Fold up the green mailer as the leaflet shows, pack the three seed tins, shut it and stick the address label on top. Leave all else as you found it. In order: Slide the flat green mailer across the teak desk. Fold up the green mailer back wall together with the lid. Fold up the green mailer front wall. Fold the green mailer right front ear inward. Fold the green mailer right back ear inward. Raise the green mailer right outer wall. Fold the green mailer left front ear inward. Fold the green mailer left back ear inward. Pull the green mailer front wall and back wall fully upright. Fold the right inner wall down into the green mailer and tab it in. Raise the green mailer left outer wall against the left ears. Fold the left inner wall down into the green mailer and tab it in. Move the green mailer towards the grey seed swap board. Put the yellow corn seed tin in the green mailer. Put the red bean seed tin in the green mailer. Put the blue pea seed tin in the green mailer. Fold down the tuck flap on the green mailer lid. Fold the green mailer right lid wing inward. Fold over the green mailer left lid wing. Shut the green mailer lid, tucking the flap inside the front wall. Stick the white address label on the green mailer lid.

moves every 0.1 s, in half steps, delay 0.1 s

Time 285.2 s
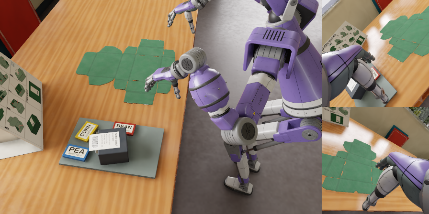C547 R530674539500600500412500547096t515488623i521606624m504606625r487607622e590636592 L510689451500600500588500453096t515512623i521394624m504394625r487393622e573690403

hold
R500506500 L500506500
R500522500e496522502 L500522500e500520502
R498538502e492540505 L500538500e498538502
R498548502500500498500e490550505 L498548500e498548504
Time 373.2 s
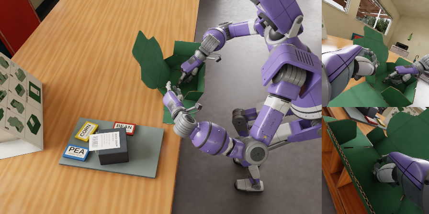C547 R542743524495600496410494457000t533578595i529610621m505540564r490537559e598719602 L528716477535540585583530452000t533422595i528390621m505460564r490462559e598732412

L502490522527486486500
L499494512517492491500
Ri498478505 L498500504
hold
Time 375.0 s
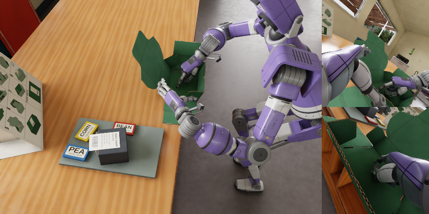C547 R542743524494600497410494457000t533578595i529610621m505540564r490537559e598719602 L528715482531526591588529462096t515536607i521370607m504370608r488370605e602737416

L508524552500504500500t500500499
L508524552500504500500
L507526540
L508530523
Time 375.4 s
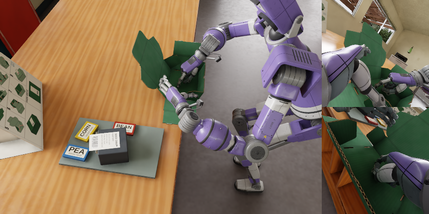C547 R542743524495600496410494457000t533578595i529610621m505540564r490537559e598719602 L531719492534526590587529459096t515536606i521370607m504369608r488369605e602740420

L509526511
L508520505
L510518501
Ri498477506 L512514499
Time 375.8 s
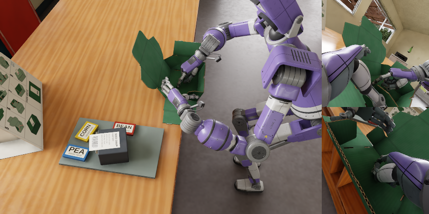C547 R542743524495600496410494457000t533578595i528610621m505540564r490537559e598719602 L533725494533526590587529460096t515536606i521370607m504369608r488369605e606742422

L516508497
L522506496
L526506496r498501501
Ri498478505 L526508496
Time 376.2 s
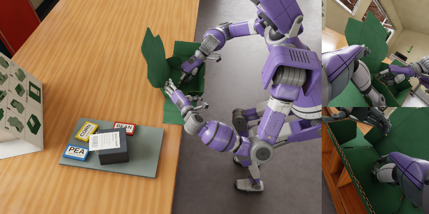C547 R542743524494600496410493457000t533578595i529610622m505540564r490537559e598719602 L538726493533527591587530460096t515536606i521370607m504369608r489368603e611743421

L524510496500502498500r497502501
L522512498500500498500r497502502
L519512507500494498500r496502502
L515510515500486496500
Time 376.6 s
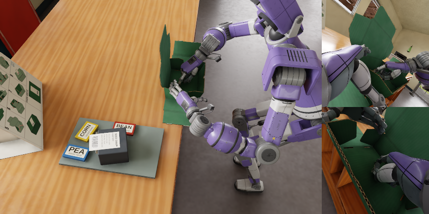C547 R542743524494600496410493457000t533578595i529610622m505540564r490537559e598719602 L542727493532527591587530460096t515536606i521370607m504369608r490368603e615743420

L510508523500480496500r495502502
L506506530500476496500r495503502
Ri498479504 L500504528500476496500r494503502
L496502524502476496500
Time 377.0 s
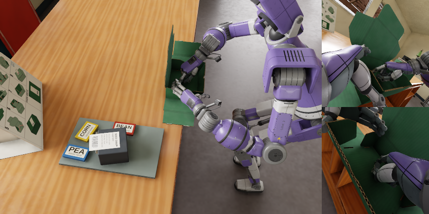C547 R542743524494600496410494457000t533578595i529610622m505540564r490537559e598719602 L544728498517527595592530474096t515536606i521370607m504369608r489369604e623745422

Ri498478504 L490502523502480496500
L487500519500484496500r495501501
Ri498478505 L489500511t500499501e500502502
L494504506502498496500r495501501e498500498
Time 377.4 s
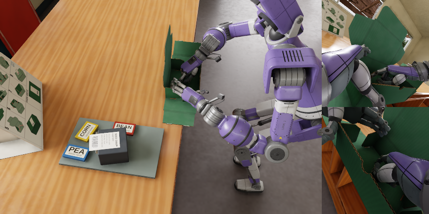C547 R542743524495600497410494457000t533578595i529610621m505540564r490537559e598719602 L542727502504527596594530487096t514537606i521370607m504369608r488370605e627746424

Ri498478505 Lr495501501
Lt502500501
R504524504 Lr495501501
R492506497i498477505
R481484487 Lt503500500r495500501
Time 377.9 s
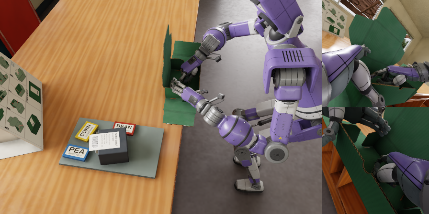C547 R542743524495600497410494457000t533578595i529610621m505540564r490537559e598719602 L542727502504527596594531487096t514536607i521370607m504369608r488370605e627746424

R487458491i499480504 L496504504
R500434498i499489501 Lr495501501
R504412504i501512498
R509406507500498500500i502521496e470450502 Lr495502501
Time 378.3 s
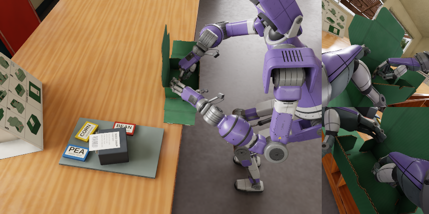C547 R540734523499600500410499457000t533578595i527587626m505540564r490537559e591714598 L542727502504527596594531487096t516536606i521370607m504369608r488368604e627746424

R514406521496492502500i502519496e488450523 Lr495502501
R519416539494484506500i501510497 Lt499500500
R520434551493476511500 Lr495502501
R521448559489472513500
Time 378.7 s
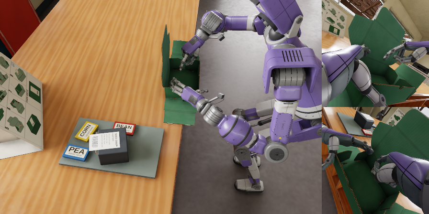C547 R544712529495600497414494450000t533578595i529609622m505540564r490537559e591703606 L542727502504527596594531488096t516536606i521370607m504369608r488369604e627746424

R521462561487470513500
R521470563487470513500 Lt499500499
R519474561489470513500
R517474557489472513500
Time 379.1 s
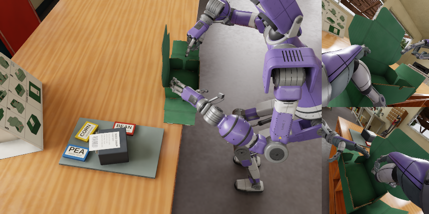C547 R548705540488598487426482435000t533578595i529610621m505540564r490537559e604702616 L542727502504527596594531488096t515537606i521370607m504369608r487369604e627746424

R509484535493484509500
R501496512 Lt500499501
hold
hold
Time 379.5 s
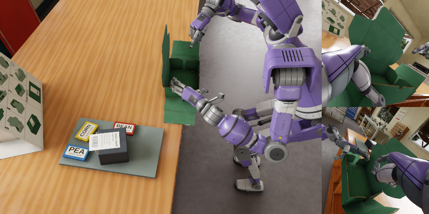C547 R550701547483597480437474427000t533578595i529610621m505540564r490537559e614700622 L542727502504527596594531488096t515537605i521370607m504369608r487369604e627746424

Lt500499501
Rt500499500
Rt499489512i498499501m500499508r501499502
Rt495460529i495498502m500506534r500497519
Rt489433530i493496503m499531554r499520553
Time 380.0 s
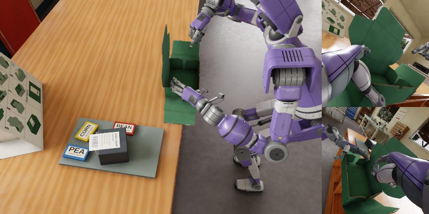C547 R550701547483597480437474427000t532571603i528610622m505538570r490536561e614700622 L542727502504527596594531488096t515536606i521370607m504369608r487369604e627746424

Rt487433516m498564548r497556558
Rt487448499m499558524r498570536 Lr495502502
Rt492472495m500534504
Rm500512499
